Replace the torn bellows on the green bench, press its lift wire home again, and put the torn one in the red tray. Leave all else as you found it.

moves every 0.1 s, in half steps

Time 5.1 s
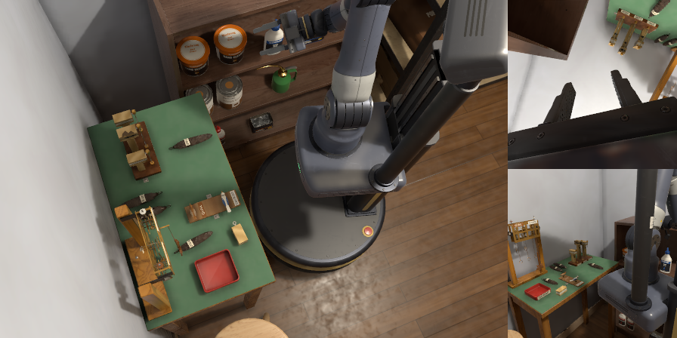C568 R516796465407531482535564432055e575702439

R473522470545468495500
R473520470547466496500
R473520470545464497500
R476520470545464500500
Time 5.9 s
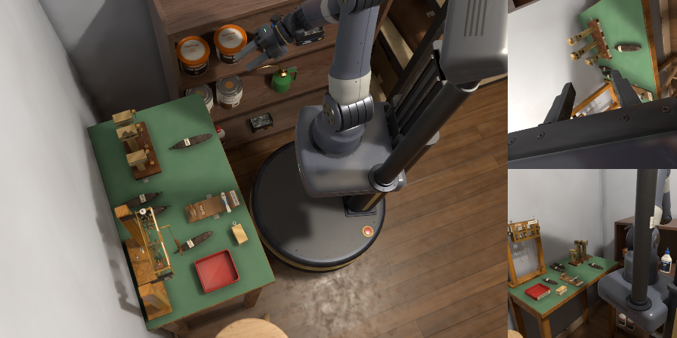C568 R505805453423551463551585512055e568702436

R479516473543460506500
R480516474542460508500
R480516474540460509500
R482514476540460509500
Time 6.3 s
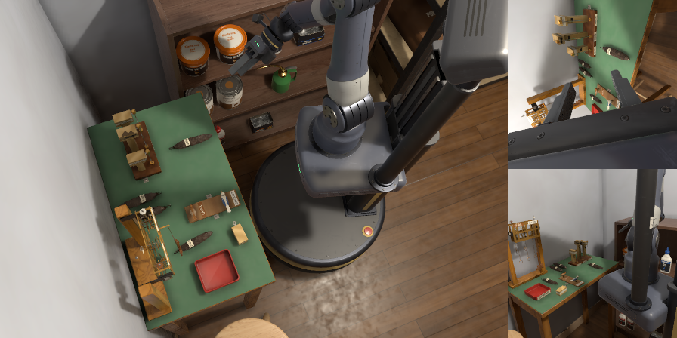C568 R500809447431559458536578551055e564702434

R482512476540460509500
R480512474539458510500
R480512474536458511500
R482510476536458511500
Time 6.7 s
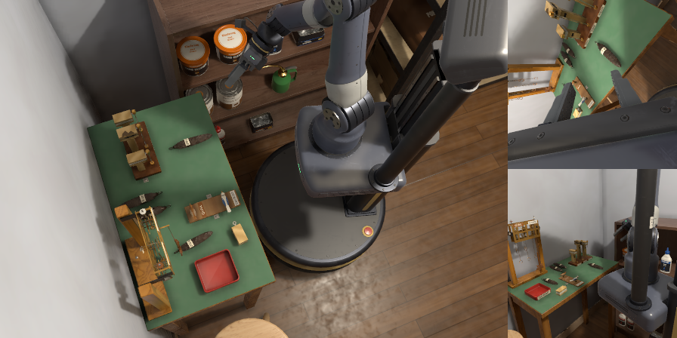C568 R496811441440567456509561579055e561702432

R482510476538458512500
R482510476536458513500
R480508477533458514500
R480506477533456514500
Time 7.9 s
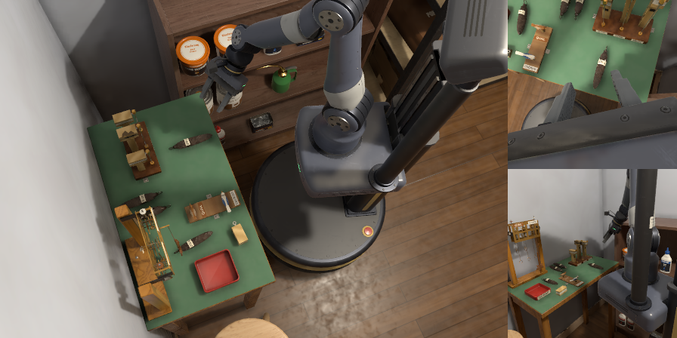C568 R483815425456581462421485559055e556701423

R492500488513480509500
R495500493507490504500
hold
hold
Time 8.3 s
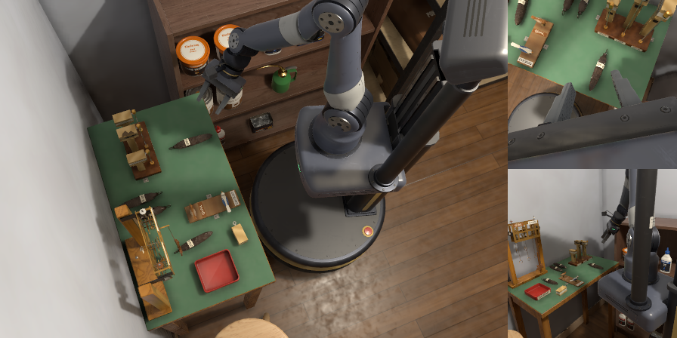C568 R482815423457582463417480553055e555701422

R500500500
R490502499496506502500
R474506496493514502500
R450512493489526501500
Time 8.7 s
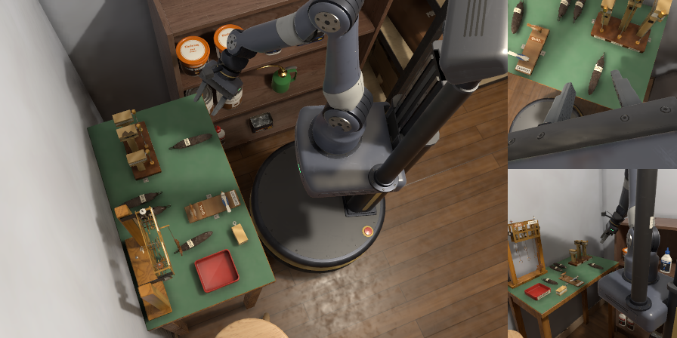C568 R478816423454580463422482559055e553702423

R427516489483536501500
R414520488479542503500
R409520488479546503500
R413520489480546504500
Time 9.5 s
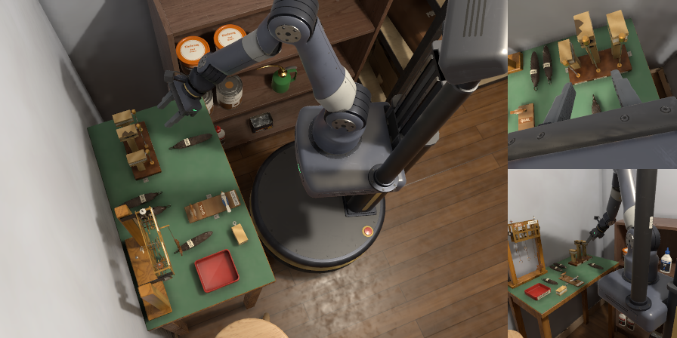C568 R448823418435572474462500593055e532711423

hold
hold
hold
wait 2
R501496501
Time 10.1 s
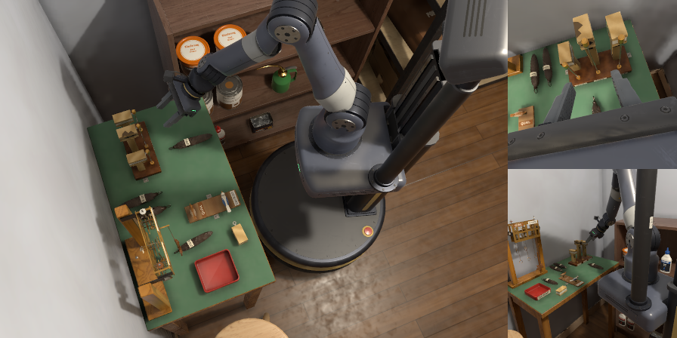C568 R448823418435571474463500593055e532711423

hold
hold
hold
R484504494500500500481
R465508488
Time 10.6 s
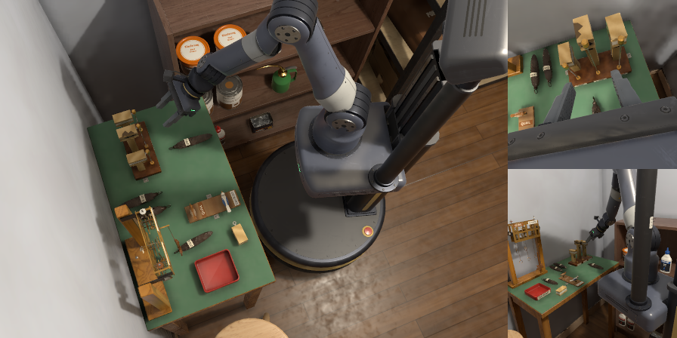C568 R447823418434571474463500593054e531712423

R451514480
R445514478500500500483
R449512479
R458508484
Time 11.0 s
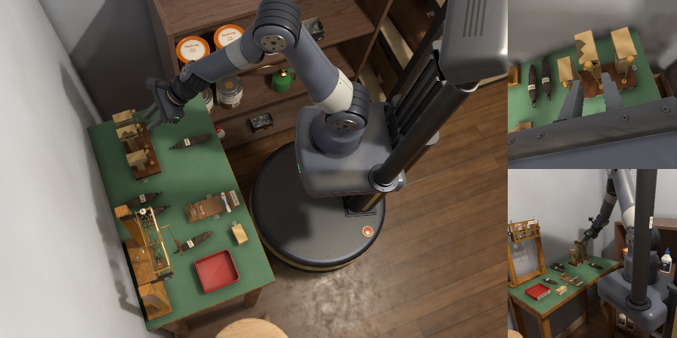C568 R435826414435571474463500593028e523717421

R471504490
R480502493
hold
hold
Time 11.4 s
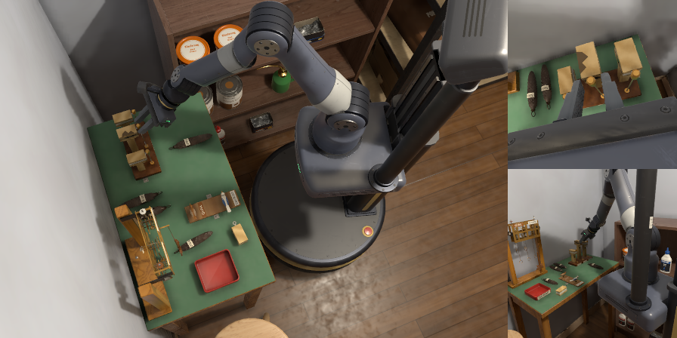C568 R430827412435571474463500593028e520719420

R501498501
R501498501499500501496
hold
hold
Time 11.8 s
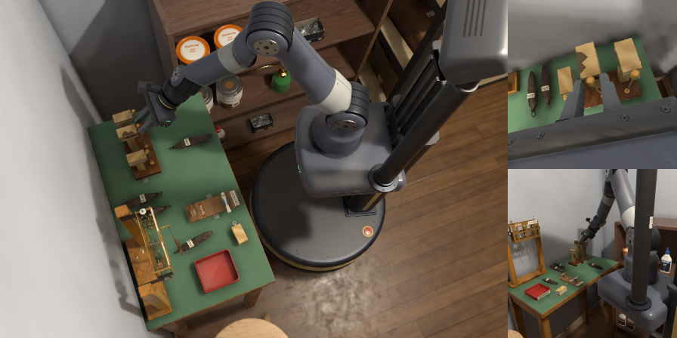C568 R430827412434571474463500593024e520719420

hold
R501498499500500500476
hold
hold
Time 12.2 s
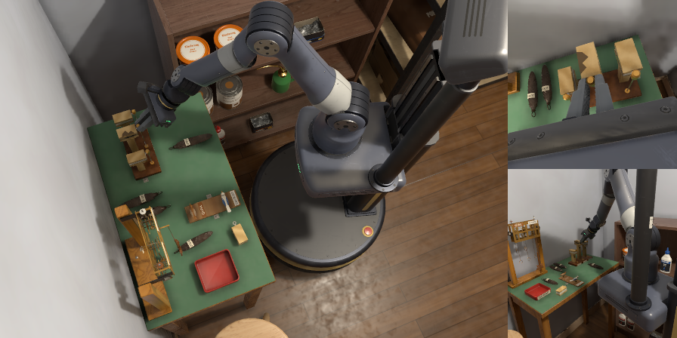C568 R430827412434571474463500593011e520719420

hold
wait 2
R501494501
R501486501
R501466501
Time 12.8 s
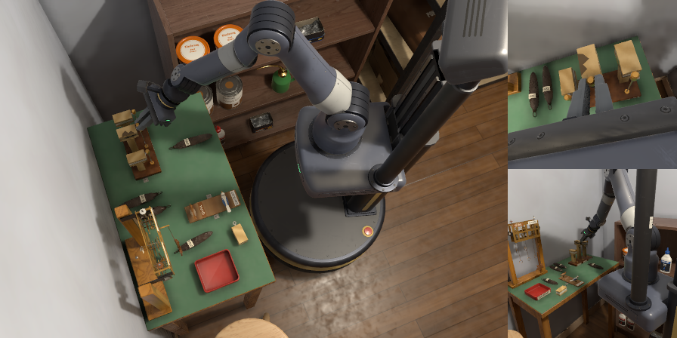C568 R430825412434571474463500593010e521718420

R503446500
R503424500
R501412501
R501406501
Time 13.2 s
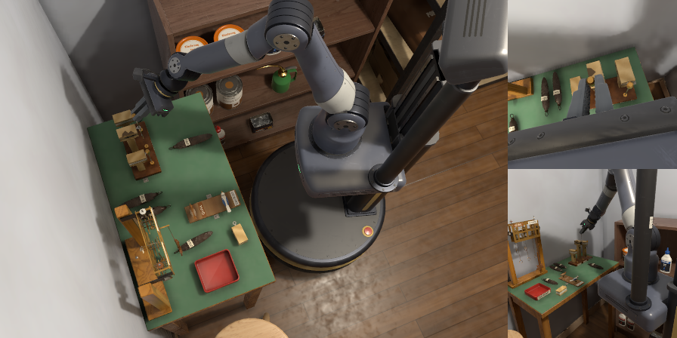C568 R430809412434571474463500593010e530712418

R501408501
R501408501
R503412500501500499500
R505426497507496498500
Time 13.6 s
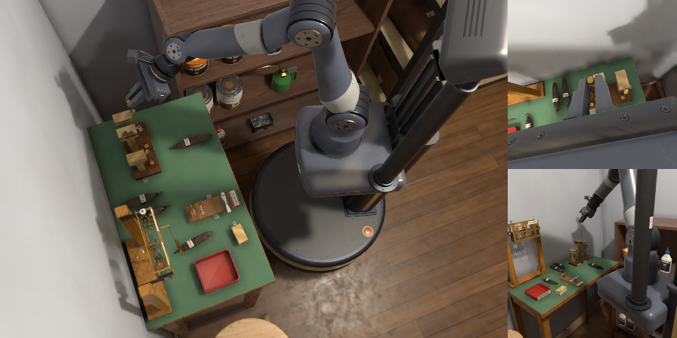C568 R431789412435572475463499593010e541706417

R509452492513490498500
R516490488524480494500
R523526483535470488500
R524546482542464486500
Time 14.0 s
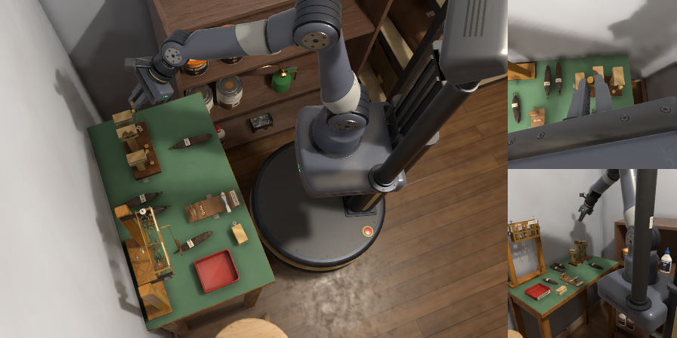C568 R434789409444580480447483583010e543705414

R526554480542464486500
R527558481542464486500
R527560481543464488500
R527562481545464486500
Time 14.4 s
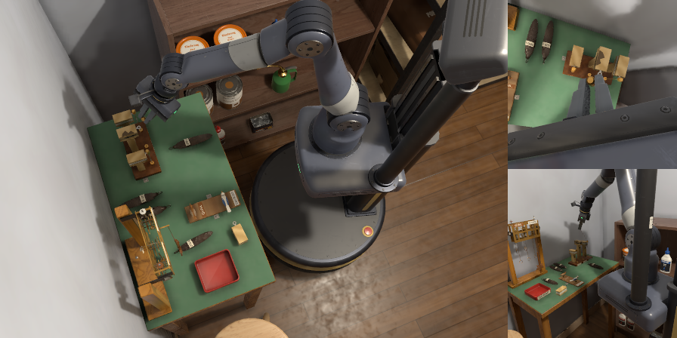C568 R440802405456589494425467557010e539706411

R527562481543464485500
R526562483542464486500
R527564484543462488500
R526564486543462488500
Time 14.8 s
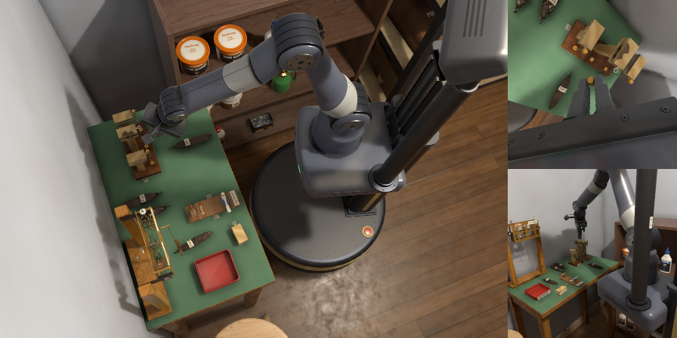C568 R446817401464593513410462521010e533710405

R525566484545464486500
R523568483543464488500
R523568483543464488500
R525570484545464486500
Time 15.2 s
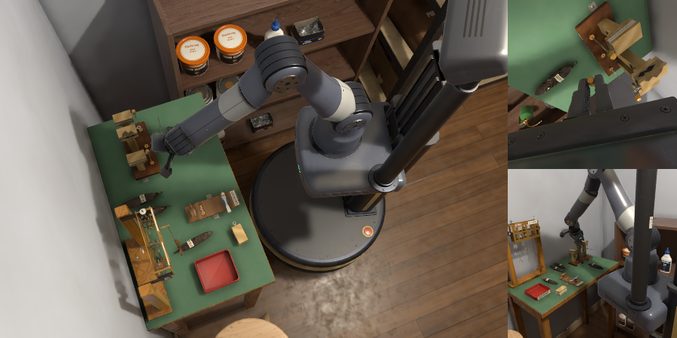C568 R450831397467588534406471484010e525716396

R523572483545462486500
R523572483543462488500
R520572483540464488500
R518574486538468488500
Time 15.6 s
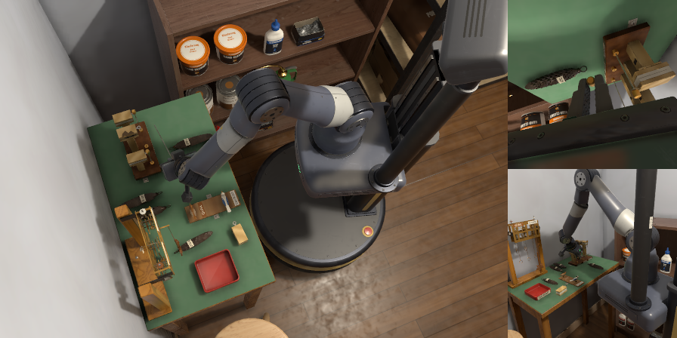C568 R455848393464578551413491452010e516728383

R513570488529476491500
R509566492518484495500
R505560497507492498500
R501548501
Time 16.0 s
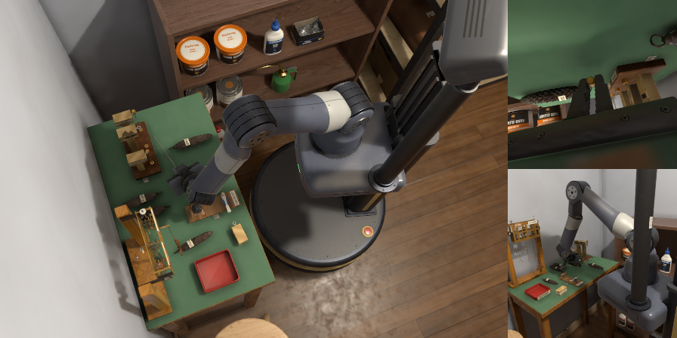C568 R456862392461573556418500443010e509741375

R501534501500500500500
R503522503
R501512501
R501504501
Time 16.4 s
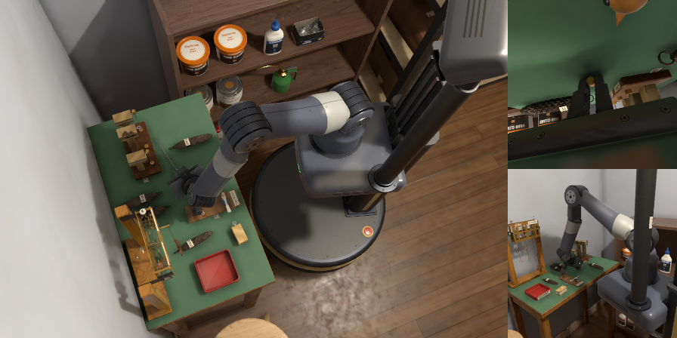C568 R456866392461572557418500443010e507745374

hold
hold
R501502501500500500516
hold
hold
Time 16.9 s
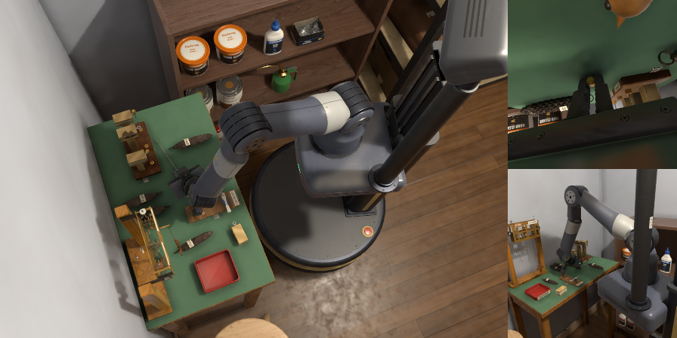C568 R456866392460572557418500443010e507745373

hold
hold
hold
hold
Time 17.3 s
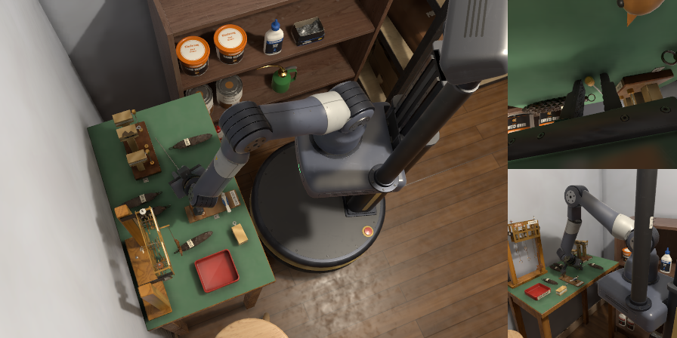C568 R457866392461572557418501443025e507745373

hold
R496492499
R496474499
R500456503496502502524
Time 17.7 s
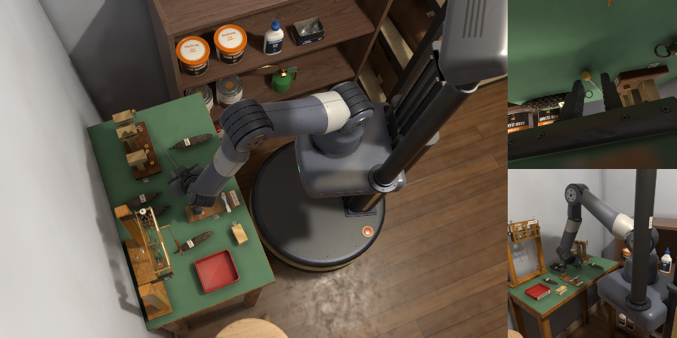C568 R456863392461572557418500443026e508743374

R500446506490506502500
R498450511483514504500
R493462517474524509500
R490472520464532511500
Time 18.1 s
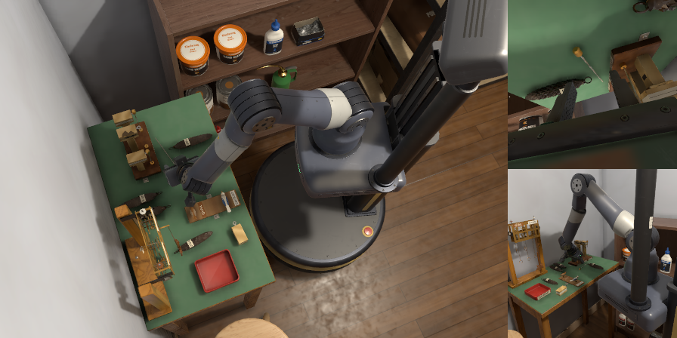C568 R455853394464579550411488456050e512734380

R490476523460536512500
R489478522460536512500
R489478522460536512500
R487476521460538512500
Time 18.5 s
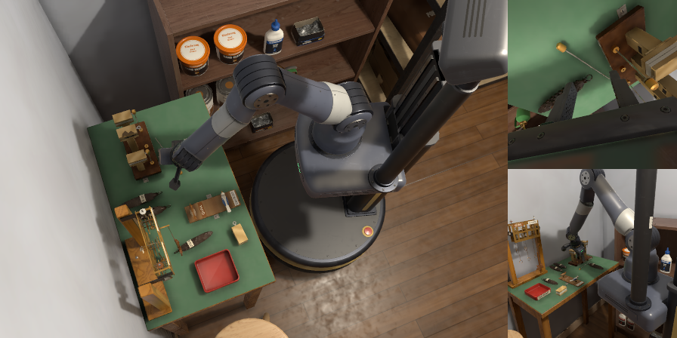C568 R452849399468589533405471488050e514726391

R486474522458538514500
R487476521458536514500
R487476521458536514500
R486474519460536512500
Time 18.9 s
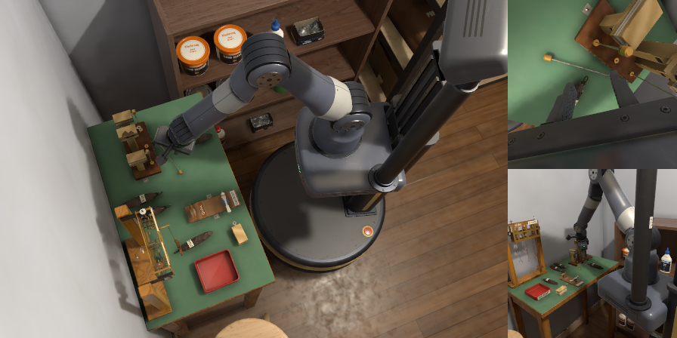C568 R449844403466593513410463525050e518721401

R484474521460536512500
R486476519460534512500
R486476519461534511500
R486474519462534512500
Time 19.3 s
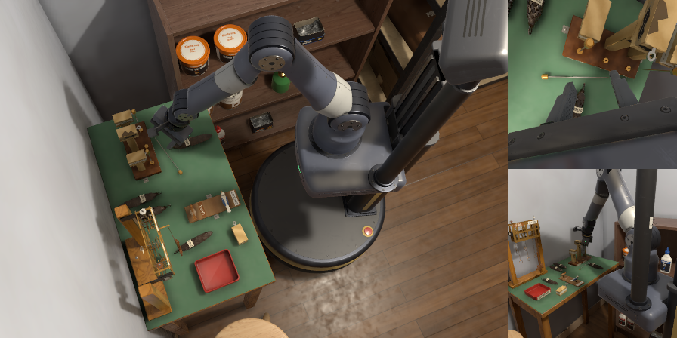C568 R445838407459591496424469557050e520718410

R486476519465532512500
R487476518467530510500
R485476516467530510500
R485476516464530511500
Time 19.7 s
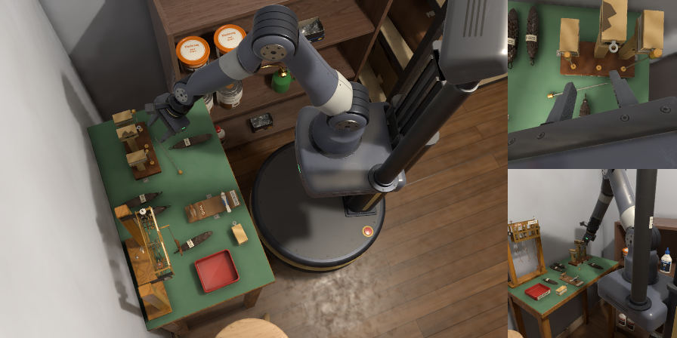C568 R442833411449585484442480579050e523716415

R484476518462530512500
R475476516465530512500
R466482508471526509500
R454492497479518505500
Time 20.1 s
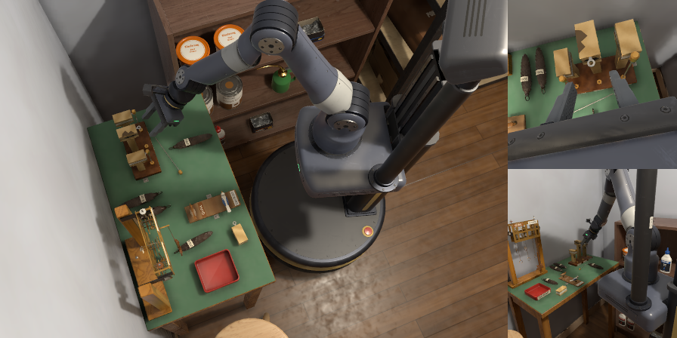C568 R436829413440576476461498592050e522717420

R443502486489510503500
R438508480496504502494
R444508479
R456506483
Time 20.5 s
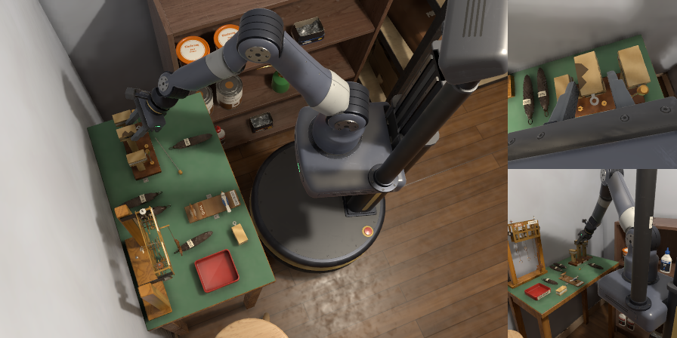C568 R423831409438575475463500593044e515723418

R471504488
R483502493501500501496
R494498498
R500496500499500501460
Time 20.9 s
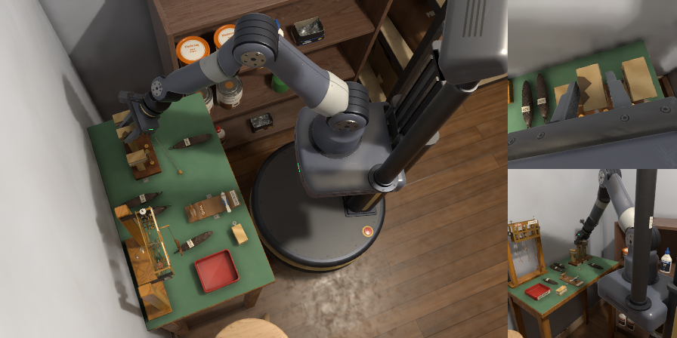C568 R419832408438575476463500593036e513725417

hold
hold
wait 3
R501494501
R501488501
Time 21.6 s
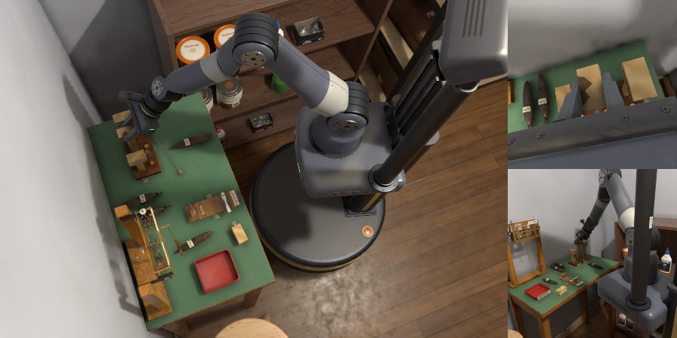C568 R419832408438574476463500593029e513725417

R506478502
R513470506
R538478515
R562484520
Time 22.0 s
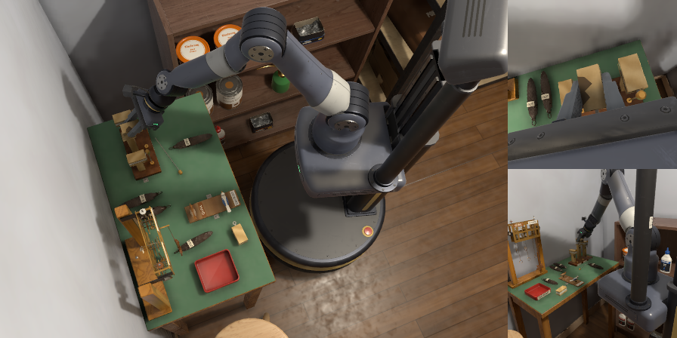C568 R425827410438574475463500593029e517721418

R574492510503500497500
R575500491504498493500
R574508462506496490500
R573516433508496488500
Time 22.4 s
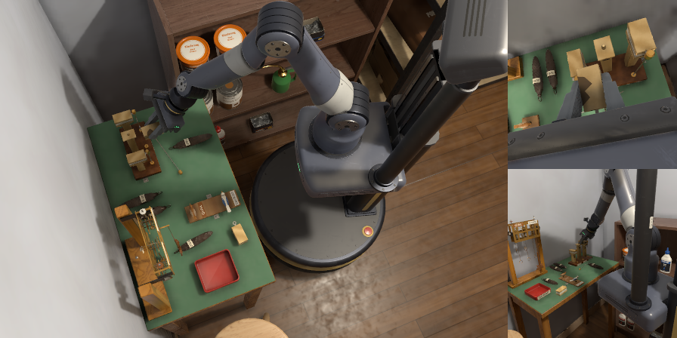C568 R441827405442578477462499592029e525715416

R570524410509494487500
R565526400511492488500
R565526397512490492500
R565524394511488497500
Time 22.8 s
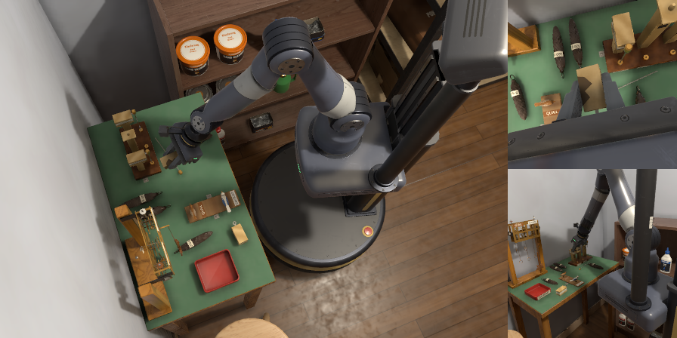C568 R455833383449584481456493590029e529712404

R563522396508486500500
R563522396507484501500
R562522394503482503500
R560522393500482506500
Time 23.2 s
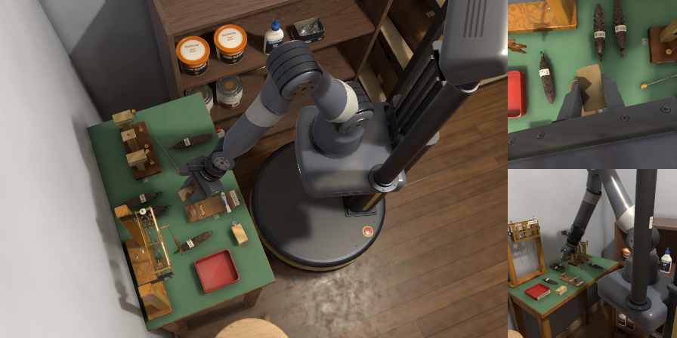C568 R469839360450584479446488583029e531713391

R559520392496480507500
R562520389491478508500
R562518389486480504500
R564520386483480504500
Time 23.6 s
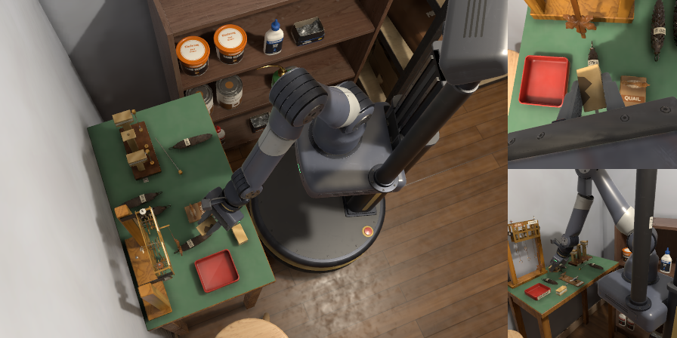C568 R482843336450580466435491575029e534717377

R559518395482480502500
R555516405482482500500
R540512431486486498500
R524506458489492498500
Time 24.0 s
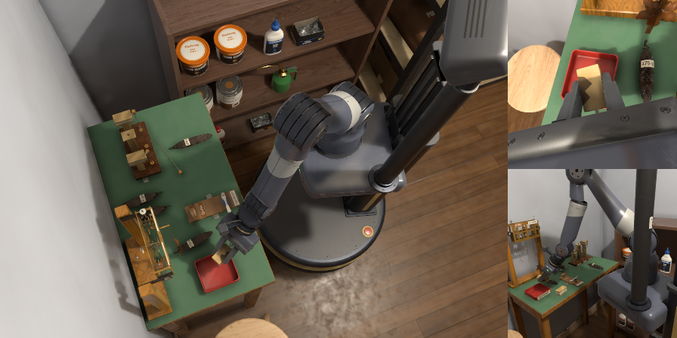C568 R492847318455575452426498567029e536722366

R510502482
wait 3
R500498503
hold
R500498503
hold
hold
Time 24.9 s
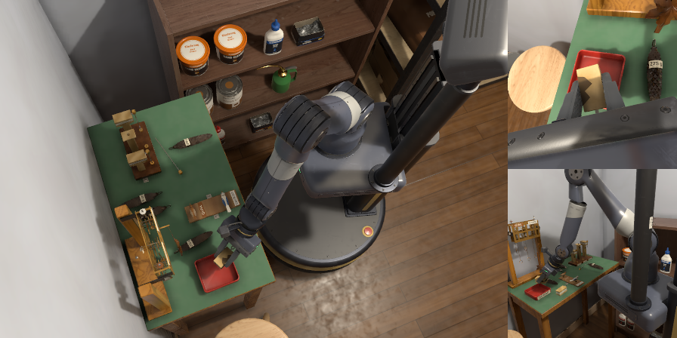C568 R493847317455575451426500567029e536723365

R493510496
R484522485
R477534474
R476540473
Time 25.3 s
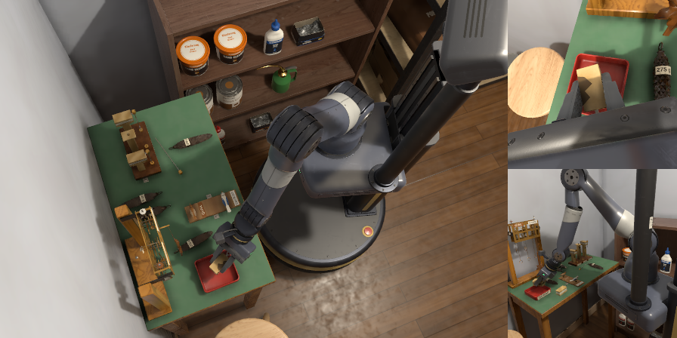C568 R489853313456575451426500567029e532727361

R483546480
R491544489499500501500
R497540497
R499530501
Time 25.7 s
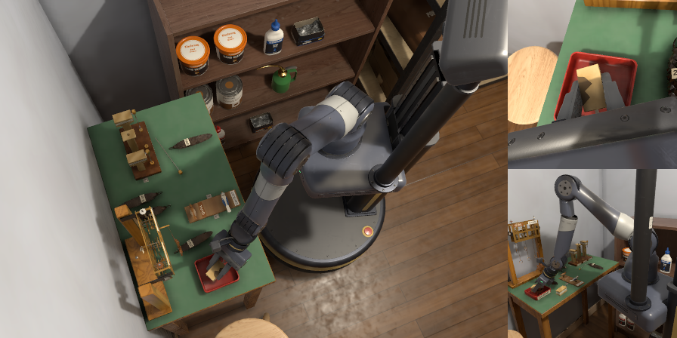C568 R487863310455574450426500567029e528736356

R500520503
R501512501500500500515
R501506501
hold
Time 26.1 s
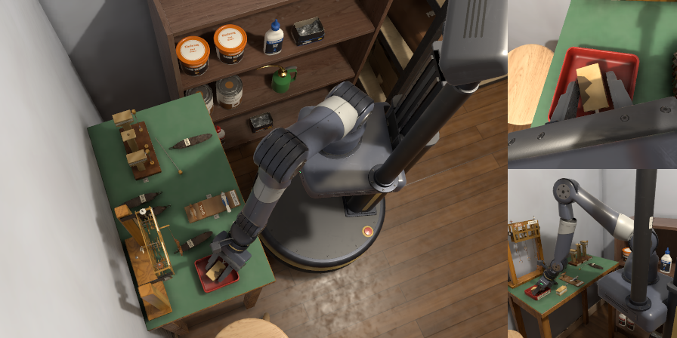C568 R487865310455574450426500567044e526739354

hold
hold
hold
R501476501
R501452501500500500512
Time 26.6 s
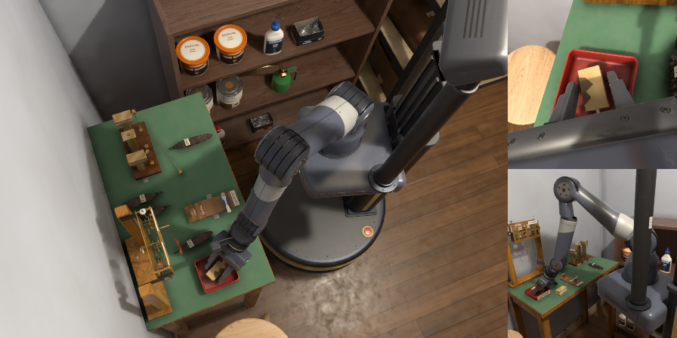C568 R487862310455574450426500567045e527738355

R503442505501496501500
R506448511503490500500
R508464518504480498500
R513484528507472498500
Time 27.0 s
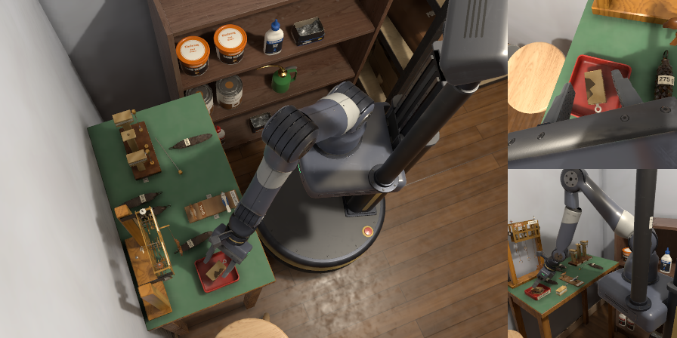C568 R489853313461576448419498558056e530729362

R515496532508470500500
R518498534508468500500
R519498533508466500500
R519500536510464498500
